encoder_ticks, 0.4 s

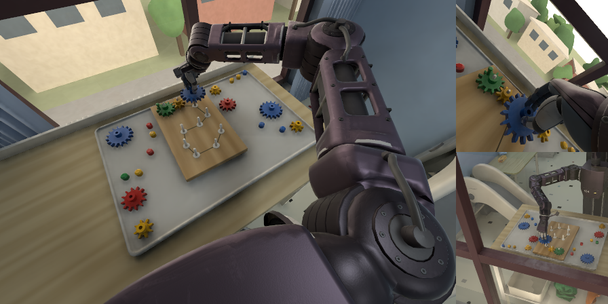R joints 96 38 -100 90 68 -55 47, 607 -115 106, 0 0 -100, 97 23 0, 15, tips 13 23 104, 20 51 105, 5 51 106, -9 36 47, -18 35 43. Torso joints 544. Base. Camera 113 -29 489, 47 -21 -86, -41 -91 0
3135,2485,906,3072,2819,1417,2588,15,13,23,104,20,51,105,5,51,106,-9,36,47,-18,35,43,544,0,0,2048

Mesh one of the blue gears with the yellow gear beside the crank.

3128,2482,907,3072,2813,1420,2593,0,13,34,102,19,45,104,5,45,103,-9,36,46,-18,35,43,544,0,0,2048
